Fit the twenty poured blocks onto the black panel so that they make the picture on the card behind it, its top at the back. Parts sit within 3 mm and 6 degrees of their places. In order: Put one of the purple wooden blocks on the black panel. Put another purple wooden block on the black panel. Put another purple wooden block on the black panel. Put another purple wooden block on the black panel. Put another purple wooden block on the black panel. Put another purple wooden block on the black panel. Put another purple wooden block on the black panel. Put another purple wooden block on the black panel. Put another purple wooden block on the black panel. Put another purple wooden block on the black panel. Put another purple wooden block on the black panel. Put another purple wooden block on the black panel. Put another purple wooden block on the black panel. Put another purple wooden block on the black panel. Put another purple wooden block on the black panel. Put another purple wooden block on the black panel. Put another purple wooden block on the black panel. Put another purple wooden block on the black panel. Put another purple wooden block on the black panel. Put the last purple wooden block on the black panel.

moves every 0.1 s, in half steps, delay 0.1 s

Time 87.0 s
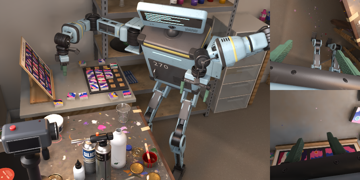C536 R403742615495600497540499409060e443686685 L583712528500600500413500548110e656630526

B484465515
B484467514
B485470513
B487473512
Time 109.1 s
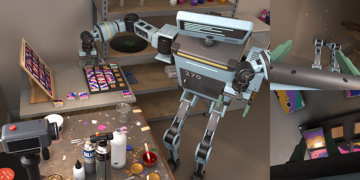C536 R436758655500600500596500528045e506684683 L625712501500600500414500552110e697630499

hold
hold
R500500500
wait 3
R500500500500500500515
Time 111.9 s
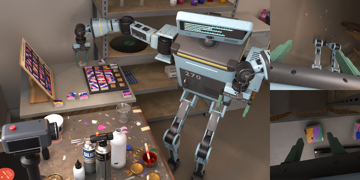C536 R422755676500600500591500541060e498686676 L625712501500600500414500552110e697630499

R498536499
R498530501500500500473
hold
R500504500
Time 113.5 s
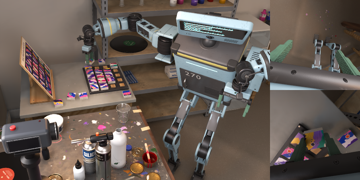C536 R440751665500600500520500598045e514683687 L625712501500600500414500552110e697630499

R551502470500426500500e535498519
R540504475500440500500e525498513
R526504484499460498500e515500508
R512502492499480498500
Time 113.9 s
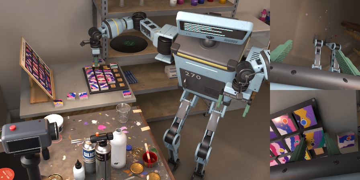C536 R449751660500600500477500597045e519683690 L625712501500600500414500552110e697630499

R505502496500492500500
hold
hold
hold
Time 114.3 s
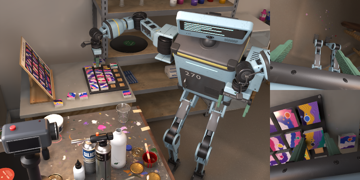C536 R450752659500600500471500596045e520683691 L625712501500600500414500552110e697630498

R500512500
R500522500
R500524500
R500520500
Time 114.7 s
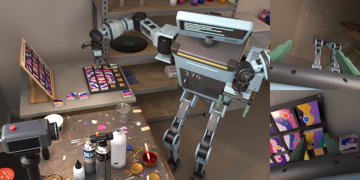C536 R450755659500600500472500596045e519683691 L625712501500600500414500552110e697630499

R500518500
R498514501
R498510501
hold
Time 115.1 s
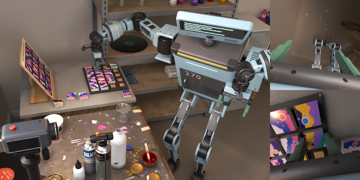C536 R450758659500600500472500596045e519684690 L625712501500600500414500552110e697630499

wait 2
R500502500
R500500500500500500510
R500500500500500500503
hold
R499492498
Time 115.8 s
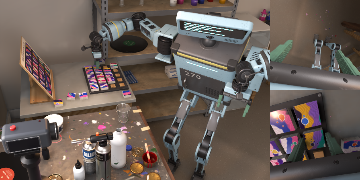C536 R450758660500600500472500596052e519684690 L625712501500600500414500552110e697630498

R500482500
R500472500e502500501
R499468496500502500500
R497472478499508498500
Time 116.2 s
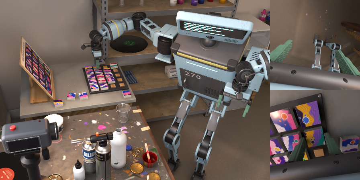C536 R450755659500600500472500596048e519683690 L625712501500600500414500552110e697630498

R494478454499516498512
R488478414501528498500e458502477
R485474383501540498500e436504461
R483474369501544496500e429502453
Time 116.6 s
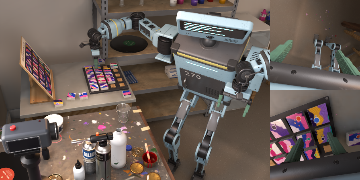C536 R449749649501600500484500599060e514683688 L625712501500600500414500552110e697630498

R485480369499546496500e424508444
R482482367499546496500e424508436
R482488367499546496500e426510429
R485492369499546496500
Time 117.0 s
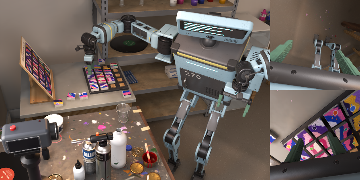C536 R445744617505600499521500598060e494684672 L625712501500600500414500552110e697630498

R483490371497546497500
R487494383497542497500
R489496403497534497500
R492500433499522498500
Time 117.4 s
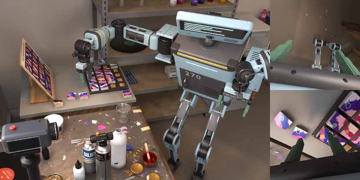C536 R442742594506600497548500588060e484686658 L625712501500600500414500552110e697630499

R495500462500514500500
R498500486
R499500498
hold
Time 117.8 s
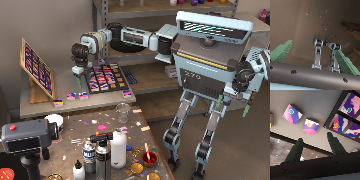C536 R441742583507600496558500581060e480687651 L625712501500600500414500552110e697630499

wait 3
B500499500
B499495500
B499490499
B498485499
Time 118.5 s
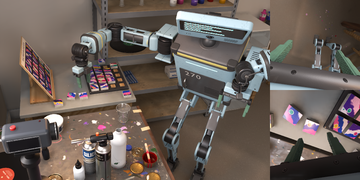C536 R441742584506600496558500581060e480686651 L625712501499600500414499552110e696630499

B497480499
B497476498
B497472498
B496469498
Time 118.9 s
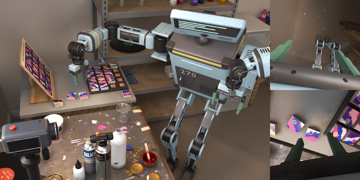C536 R434742590506600496558500581060e474686657 L618712506499600500415499552110e690630504

B496466498
B495465498
B495464498
B495463497
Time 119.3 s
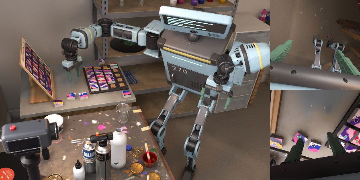C536 R421742601507600496559500581060e460686670 L604712517500600500415500553110e675630515

B496463497
B496464498
B496466498
B496469498
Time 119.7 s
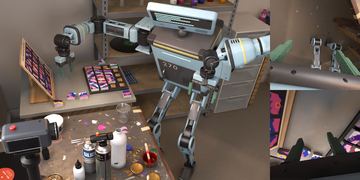C536 R410742612507600495560500580060e451686678 L592712525500600500415500553110e664630522

B496472498
B496475498
B497479499
B498484499
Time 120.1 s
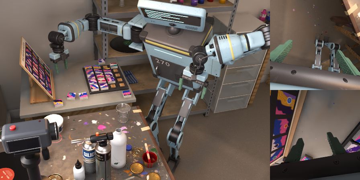C536 R400742621507600495560500580060e441686687 L582712534500600500416500554110e654630529

B499490499
B500495499
hold
hold
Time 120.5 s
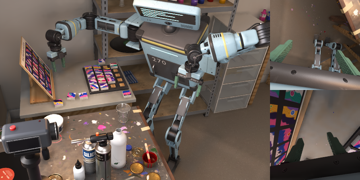C536 R396742625507600495560500580060e437686691 L578712537500600500416500554110e650630532

hold
hold
hold
R486488515500508500500
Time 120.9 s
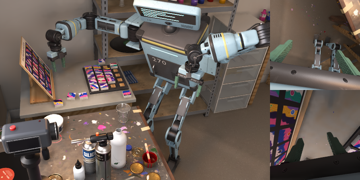C536 R396742624506600495560500580060e438686690 L578712537500600500416500554110e650630532

R471474534501518502500
R447460560503530503500
R430450578503540503500
R420450587503546503500
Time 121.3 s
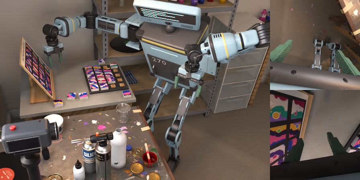C536 R388736633504600496573500569060e438686692 L578712537500600500416500554110e650630532

R419452590506548505500
R420456587507548504500
R423464582505544503500
R437494561495532497500
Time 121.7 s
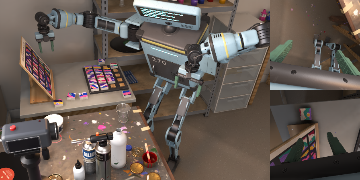C536 R368725654501600498593500536060e436685688 L578712537500600500416500554110e650630532

R452528536486518496500
R469566514484506496500
R480592504487502498500
R491602499
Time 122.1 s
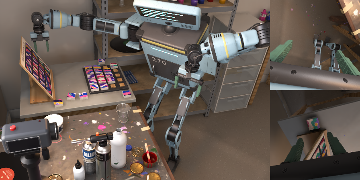C536 R361734659504599489596499528060e434686683 L578712537500600500416500554110e650630532

R497596497498500501500
R499570498
R500540500
R502516499
